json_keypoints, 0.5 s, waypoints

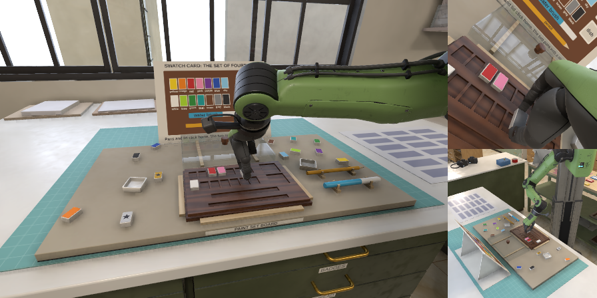R 324 -421 70, -16 -6 -99, 52 -85 -4, 14, tips 15 27 124, 15 67 125, 7 44 63, -10 42 56. Camera 213 6 337, 32 -84 -44, -93 -36 1
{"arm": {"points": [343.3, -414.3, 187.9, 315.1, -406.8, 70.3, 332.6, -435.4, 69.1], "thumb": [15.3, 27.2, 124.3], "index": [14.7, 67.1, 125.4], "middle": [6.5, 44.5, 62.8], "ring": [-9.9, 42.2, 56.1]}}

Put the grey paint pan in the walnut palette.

{"arm": {"points": [341.5, -416.0, 172.0, 317.6, -412.6, 54.0, 328.3, -429.5, 53.1], "thumb": [16.2, 38.9, 121.4], "index": [16.8, 55.5, 122.5], "middle": [6.6, 44.5, 62.8], "ring": [-9.9, 42.2, 56.0]}}
